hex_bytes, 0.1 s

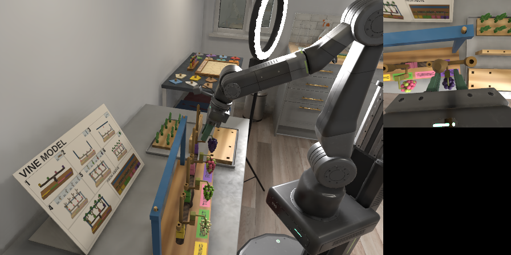R 68 481 769, -31 95 4, 12 0 99, 32. Base. Camera 692, 2 51 86, 100 -4 0

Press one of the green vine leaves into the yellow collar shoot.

7E280A78A800800800B59800800800
